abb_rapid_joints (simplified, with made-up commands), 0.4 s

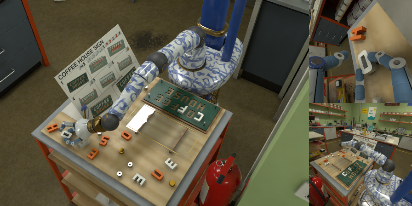R joints 4 71 1 39 -64 56 -86, 790 -237 42, 34 -77 -55, -21 50 -84, 38, tips 0 -32 147, 22 12 147, -22 11 147. Torso joints 484. Base. Camera 1217 479 1209, -53 -32 -79, -54 84 1
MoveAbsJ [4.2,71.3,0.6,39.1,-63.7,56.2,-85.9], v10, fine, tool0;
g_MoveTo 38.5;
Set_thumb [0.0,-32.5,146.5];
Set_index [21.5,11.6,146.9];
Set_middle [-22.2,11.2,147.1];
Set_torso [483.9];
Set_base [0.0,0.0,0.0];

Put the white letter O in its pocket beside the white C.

MoveAbsJ [4.1,69.1,1.5,38.5,-62.7,57.3,-88.8], v80, fine, tool0;
g_MoveTo 23.8;
Set_index [12.7,11.5,144.0];
Set_middle [-14.2,10.1,144.4];
Set_base [0.0,-0.1,0.0];
